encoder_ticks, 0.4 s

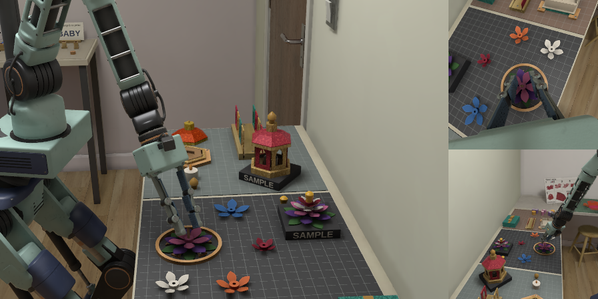R joints 30 24 6 134 -134 13 -34, 455 -238 69, 41 -33 -85, -63 -78 0, 32. Torso joints 311. Camera 694 -1283 716, -14 90 -41, 99 15 -1
2392,2323,2112,3569,519,2196,1659,32,311

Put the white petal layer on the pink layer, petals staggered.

2670,2390,2230,3447,298,2058,1581,32,311
